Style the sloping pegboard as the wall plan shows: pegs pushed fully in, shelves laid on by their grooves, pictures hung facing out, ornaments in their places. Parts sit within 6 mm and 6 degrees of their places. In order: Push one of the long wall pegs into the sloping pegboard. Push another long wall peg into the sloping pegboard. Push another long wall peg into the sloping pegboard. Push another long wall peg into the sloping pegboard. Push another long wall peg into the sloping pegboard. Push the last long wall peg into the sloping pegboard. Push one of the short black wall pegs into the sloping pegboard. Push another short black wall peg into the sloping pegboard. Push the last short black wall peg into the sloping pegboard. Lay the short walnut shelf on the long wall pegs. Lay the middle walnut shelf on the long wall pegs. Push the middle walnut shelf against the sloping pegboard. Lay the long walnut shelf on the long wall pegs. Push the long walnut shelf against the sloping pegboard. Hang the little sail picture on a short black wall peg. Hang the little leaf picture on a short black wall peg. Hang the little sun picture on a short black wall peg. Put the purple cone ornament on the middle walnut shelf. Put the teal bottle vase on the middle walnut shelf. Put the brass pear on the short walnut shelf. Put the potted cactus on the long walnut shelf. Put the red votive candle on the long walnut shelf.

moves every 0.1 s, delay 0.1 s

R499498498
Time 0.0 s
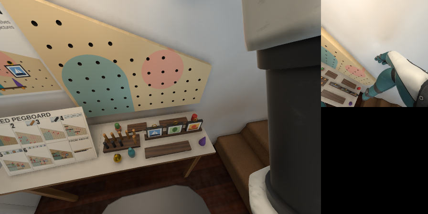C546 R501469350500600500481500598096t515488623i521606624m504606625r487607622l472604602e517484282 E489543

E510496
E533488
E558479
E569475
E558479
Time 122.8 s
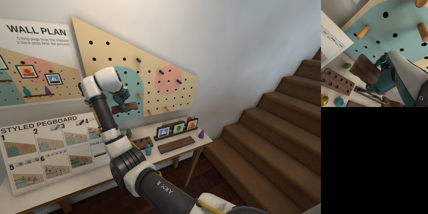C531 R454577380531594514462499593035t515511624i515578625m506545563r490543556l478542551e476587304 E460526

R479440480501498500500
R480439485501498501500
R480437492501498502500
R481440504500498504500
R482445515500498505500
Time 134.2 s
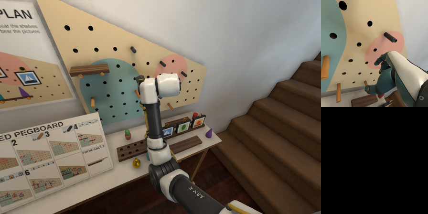C537 R506580384492589545519458588044t515506624i515588626m506544574r490540566l479539560e513613295 E476531

R528551516491507507500
R528550517491507507500
R528550518491506507500
R528549519492506507500
R529549520491505507500
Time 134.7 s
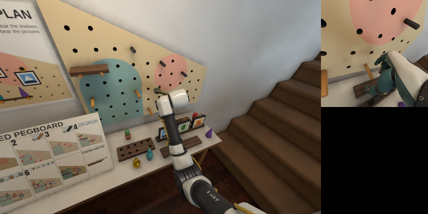C537 R523611394483594529537479591044t515506624i515588626m506544574r490540566l479539560e535618295 E476531

R529550521491503507500
R529550522491500506500
R528549522492497504500
R525543520494489501500
R519534515496480498500
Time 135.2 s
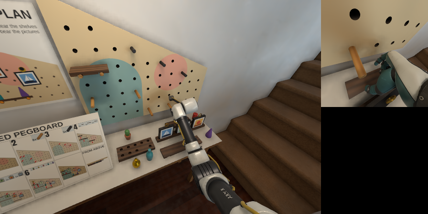C537 R536636404474596513537497593044t515506624i515588626m506544574r490540566l479539560e549614298 E476531

R510521509499475495500
R501508503501474494500
R496500499502474492500
R494497497503474491500
R494495496502476492500
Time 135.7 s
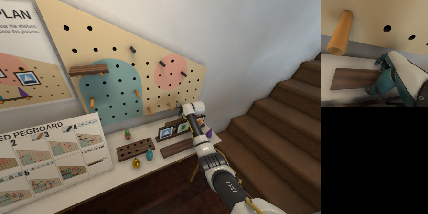C537 R540645407482598501492497600044t515506624i515588626m506544574r490540566l479539560e553609303 E476531

R495494496502478493500
R497493497502482494500
R498495497501488496500
R499496497500494498500
hold
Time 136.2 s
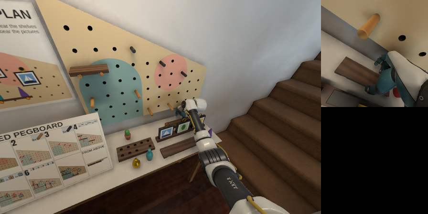C537 R538644406492600500460497591044t515506624i515588626m506544574r490540566l479539560e553606305 E476531

R500497499
hold
R500499499
R500505499
R500512499
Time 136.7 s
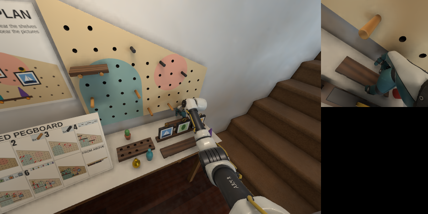C537 R539645406492600499460497591044t515506624i515588626m506544574r490540566l479539560e553606306 E476531

R499515498
R499516498
R499514499
R500511499
hold
